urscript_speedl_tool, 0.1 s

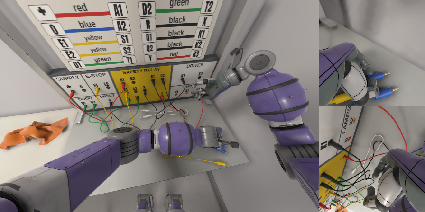R 133 316 332, -98 20 4, 20 98 7, 11, tips 17 29 106, 18 66 108, 6 43 74, -10 40 66. L 306 543 181, 41 86 -30, -40 -13 -91, 0, tips 18 -34 106, 19 -56 109, 7 -43 65, -10 -41 57. Base. Head 0 52. Camera 1362, 0 79 62, 100 0 0

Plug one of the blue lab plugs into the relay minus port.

speedl(in_tool([0.000, 0.000, 0.000, 0.00, 0.00, 0.00]), a=5) # right
rq_move(226) # right
set_thumb([0.000, 0.000, 0.000]) # right
set_index([0.000, 0.000, 0.000]) # right
set_middle([0.000, 0.000, 0.000]) # right
set_ring([0.000, 0.000, 0.000]) # right
speedl(in_tool([0.013, 0.011, -0.060, 0.03, 0.05, -0.02]), a=5) # left
rq_move(255) # left
set_thumb([0.000, 0.000, 0.000]) # left
set_index([0.000, 0.000, 0.000]) # left
set_middle([0.000, 0.000, 0.000]) # left
set_ring([0.000, 0.000, 0.000]) # left
set_base([0.000, 0.000, 0.00])
set_head([0.00, 0.00])
